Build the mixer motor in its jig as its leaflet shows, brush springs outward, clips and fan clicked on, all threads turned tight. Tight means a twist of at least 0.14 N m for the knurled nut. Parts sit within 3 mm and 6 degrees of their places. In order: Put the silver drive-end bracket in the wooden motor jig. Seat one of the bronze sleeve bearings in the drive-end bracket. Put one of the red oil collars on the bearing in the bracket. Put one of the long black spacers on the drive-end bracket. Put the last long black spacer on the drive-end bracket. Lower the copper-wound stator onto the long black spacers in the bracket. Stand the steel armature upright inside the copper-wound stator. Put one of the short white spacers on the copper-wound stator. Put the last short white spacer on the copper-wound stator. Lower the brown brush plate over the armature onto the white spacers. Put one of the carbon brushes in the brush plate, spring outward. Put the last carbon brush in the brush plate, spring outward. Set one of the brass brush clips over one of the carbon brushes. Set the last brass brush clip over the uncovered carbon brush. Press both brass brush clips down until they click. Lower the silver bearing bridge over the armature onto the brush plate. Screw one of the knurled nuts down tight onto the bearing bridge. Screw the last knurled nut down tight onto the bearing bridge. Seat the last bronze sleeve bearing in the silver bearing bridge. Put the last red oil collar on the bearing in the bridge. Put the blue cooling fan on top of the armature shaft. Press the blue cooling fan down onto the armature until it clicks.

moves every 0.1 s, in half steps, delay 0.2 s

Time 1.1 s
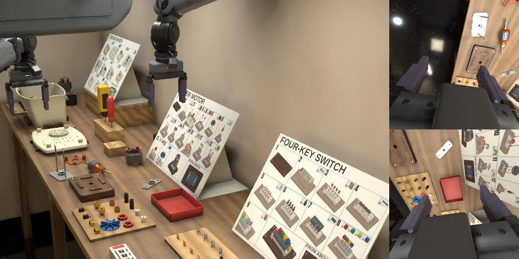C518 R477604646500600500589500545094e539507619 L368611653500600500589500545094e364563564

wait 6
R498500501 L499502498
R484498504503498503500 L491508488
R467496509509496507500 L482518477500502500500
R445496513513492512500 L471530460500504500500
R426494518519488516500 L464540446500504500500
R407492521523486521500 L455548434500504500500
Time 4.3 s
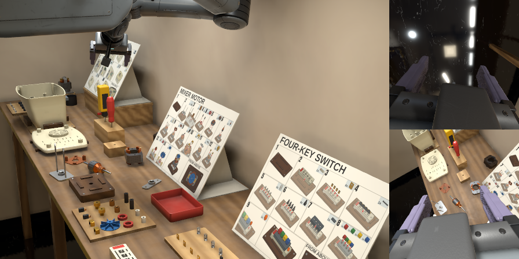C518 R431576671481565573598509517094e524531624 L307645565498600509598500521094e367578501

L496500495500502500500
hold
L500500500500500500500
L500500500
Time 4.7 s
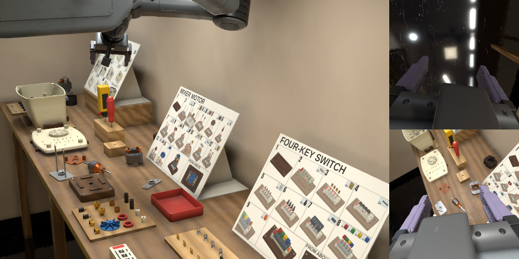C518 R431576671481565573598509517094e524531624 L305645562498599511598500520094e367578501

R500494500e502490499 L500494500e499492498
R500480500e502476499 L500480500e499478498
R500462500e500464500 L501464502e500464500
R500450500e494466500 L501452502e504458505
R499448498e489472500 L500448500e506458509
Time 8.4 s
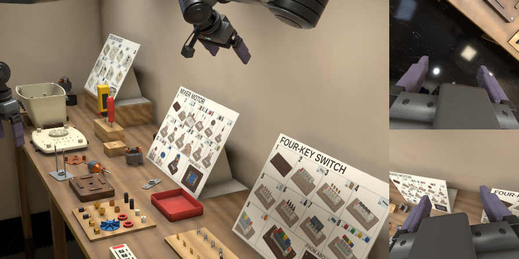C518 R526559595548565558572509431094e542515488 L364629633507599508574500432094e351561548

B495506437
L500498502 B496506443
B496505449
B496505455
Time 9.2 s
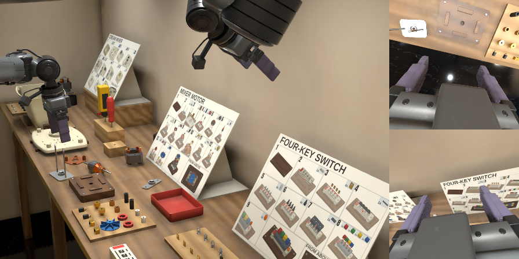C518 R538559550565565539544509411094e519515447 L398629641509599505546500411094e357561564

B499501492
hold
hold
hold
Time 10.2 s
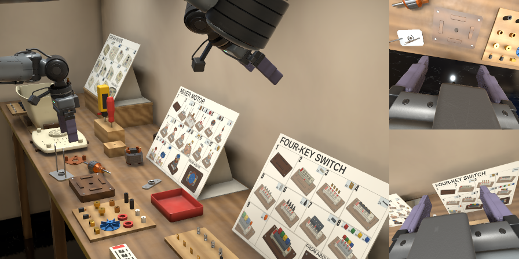C518 R538559546566565536541509409094e516515444 L401629641510599505544500410094e357561565

E593505
E619506
E641508
E656508
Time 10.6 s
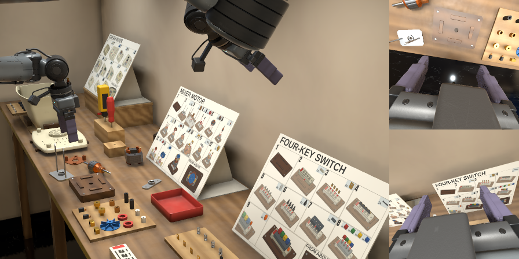C518 R538559546566565536541509409094e516515444 L401629641510599505544500410094e357561565

E663509
E663509
E655508
E641507
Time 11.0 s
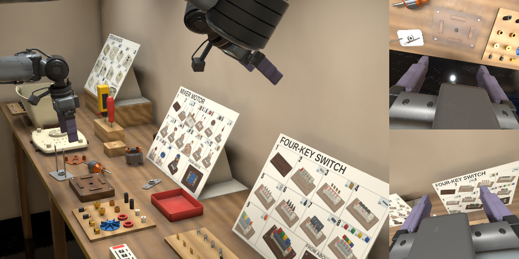C518 R538559546566565536541509409094e516515444 L401629641510599505544500410094e357561565

E620506
E594505
E562504
hold
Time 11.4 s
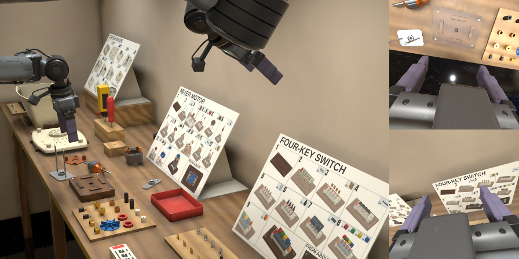C518 R538559546566565536541509409094e516515444 L401629641510599505544500410094e357561565

hold
hold
hold
hold
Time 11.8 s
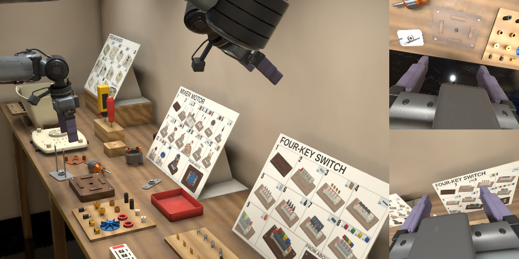C518 R538559546566565536541509409094e516515444 L401629641510599505544500410094e357561565

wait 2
L493506512500498500495
L487512525500496502500
L478520543498492504500
L473526557498490504500
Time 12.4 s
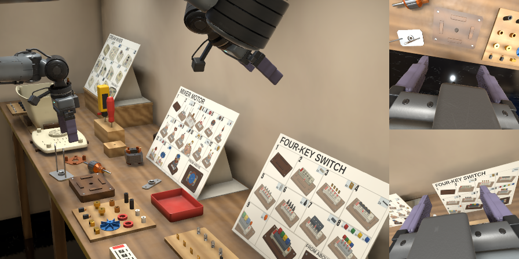C518 R538559546566565536541509409094e516515444 L400630643509599504545500410094e357561568

L465532570498488504500
L458536578498486506500
L458538582498486506500
L460538578498488506500
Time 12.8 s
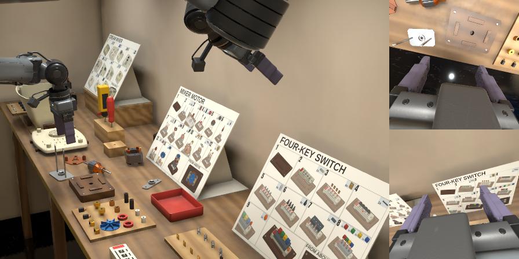C518 R538559546566565536541509409094e516515444 L392637658505600503553500415089e356561582

L465532568498490506500
L471526557498490504500
L480518541498492502500
L487512525500496502500
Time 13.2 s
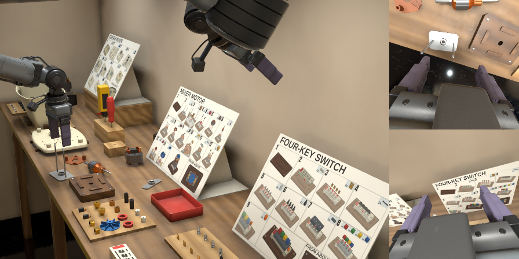C518 R538559546566565537541509409094e516515444 L385644672501600501559500419089e355558598

L494506510500498502500
hold
hold
L502512500
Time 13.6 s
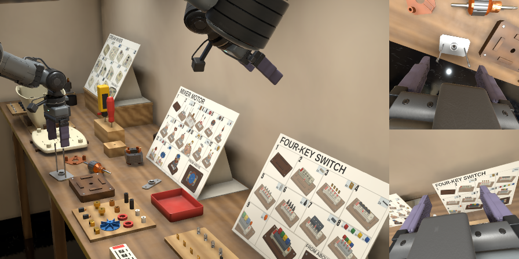C518 R538559546566565536541509409094e516515444 L383647677500600500562500421089e356557602

L500524500
L500530502
L498534500
L500530500
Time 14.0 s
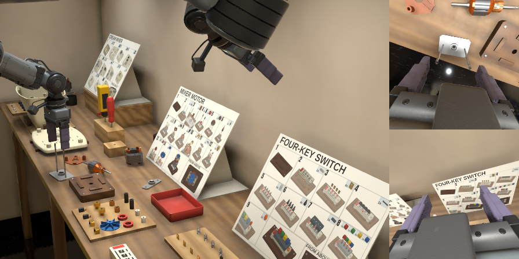C518 R538559546566565536541509409094e516515444 L383650677500600500562500421089e356556604

L502522500
L502510502
hold
hold
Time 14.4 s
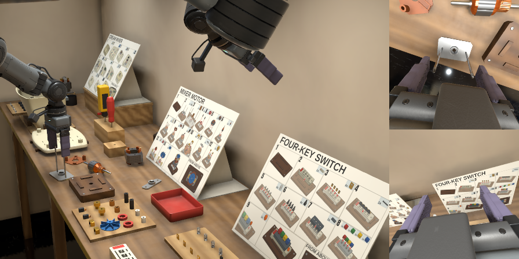C518 R538559546566565536541509409094e516515444 L383656677500600500562500421089e357555607

L500500498500500500470
hold
hold
hold
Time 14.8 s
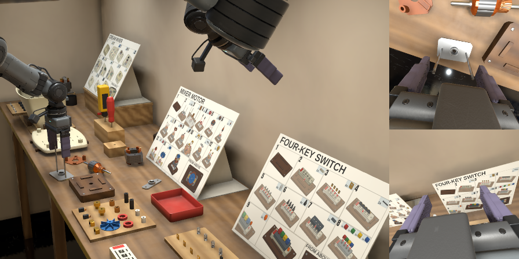C518 R538559546566565536541509409094e516515444 L383656677500600500562500421089e357555607

hold
hold
hold
hold
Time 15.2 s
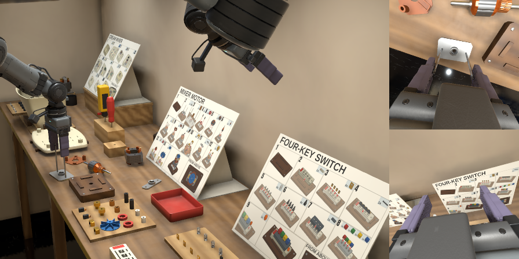C518 R538559546566565536541509409094e516515444 L383656677500600500562500421070e357555607

L500488500
L502474496
L515460487500502500500
L529454473500506500500
L546462456500510500500
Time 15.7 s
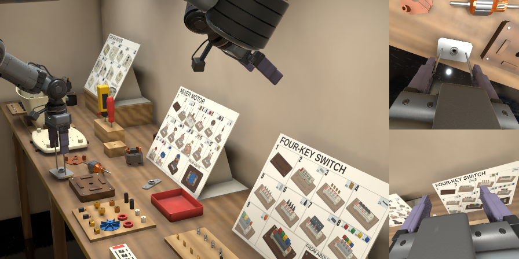C518 R538559546566565536541509409094e516515444 L384651676500600500561500421070e356556603

L559472445500512500500
L567486437500512500500
L567496437500512500500
L567500437500512498500
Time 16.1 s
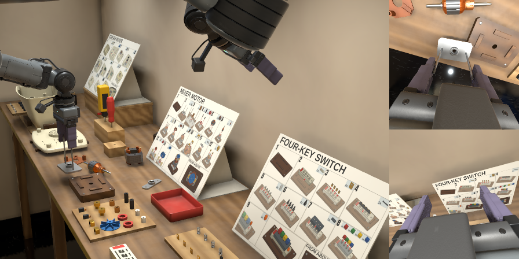C518 R538559546567565536541509409094e516515444 L396644664500600500554501416070e357560593

L563500439500512498500
L555506447500510500500
L544510458500508500500
L527514475
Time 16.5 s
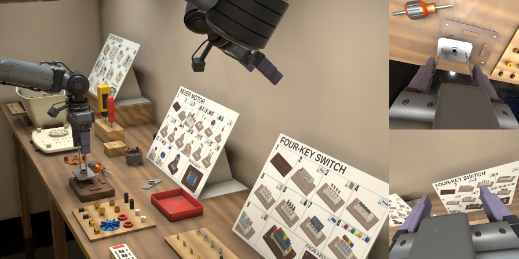C518 R538559546567565536541509409094e516515444 L410645651500600501547501412070e358561587

L511516488
L504510496500502500500
hold
hold
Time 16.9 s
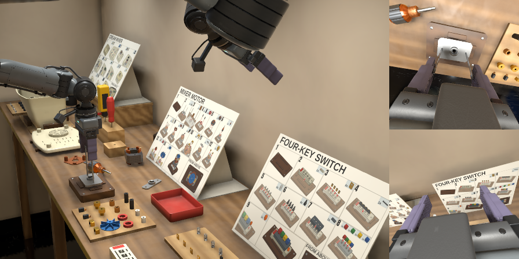C518 R538559546566565536541509409094e516515444 L414648647500600501545501410070e358561587

L500500502
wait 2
L500500500
L500502500
L500504500498500500500
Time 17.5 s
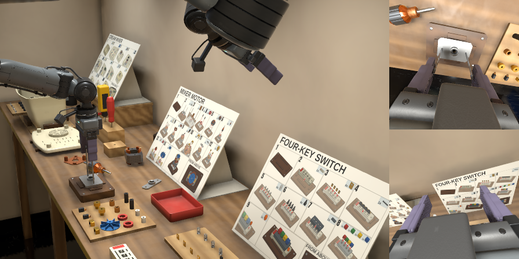C518 R538559546566565536541509409094e516515444 L414648647500600501544501410070e358561587

hold
L500502500
L500502500
L500504500
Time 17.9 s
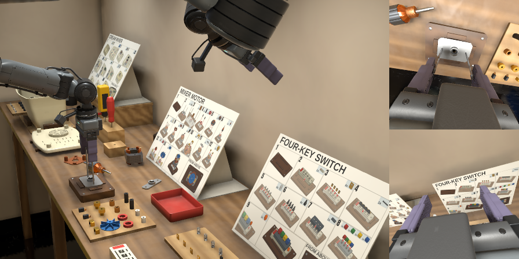C518 R538559546566565536541509409094e516515444 L414649647500600500544500410070e359561588

L500506500
L500504502
hold
hold
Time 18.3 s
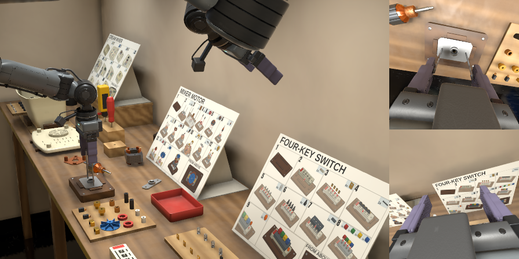C518 R538559546566565536541509409094e516515444 L414650647500600500544500410070e359561588

hold
L500502498500500500510
L500502498500500500506
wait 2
L500498500
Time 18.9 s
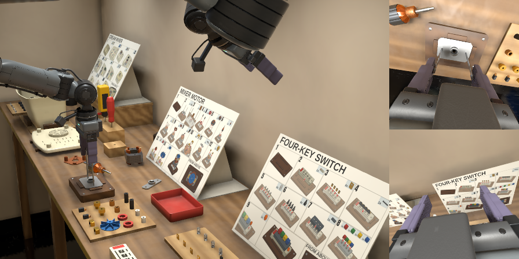C518 R538559546566565536541509409094e516515444 L414650647500600500544500410080e359561588

L500484502
L500470500
L502454498
L504446492502500498500
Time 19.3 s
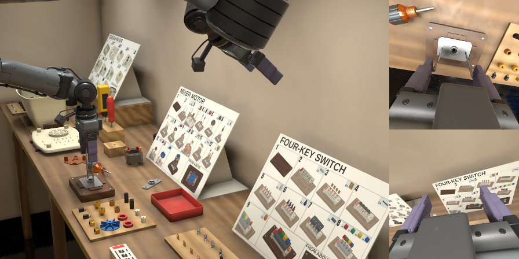C518 R538559546566565536541509409094e516515444 L414647647500600500544500410076e359561587

L523464469507500488500
L545486442511500476500
L556498425513500471500
L558502423513500471460
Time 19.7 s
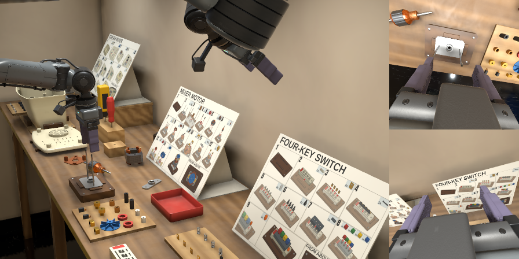C518 R538559546566565536541509409094e516515444 L421639638512599506544500410076e355561577

L551530432513500473460
L543564444511500478460
L534580452509500482500
L532582457509500482500
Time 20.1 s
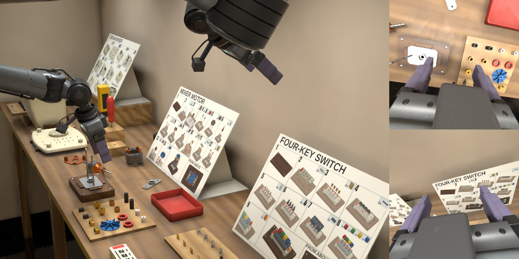C518 R538559546566565536541509409094e516515444 L430646626528595514545500410076e345559574

L526574463509500484461
L521560469507500488500
L515542479504500492500
L511528486504500494500
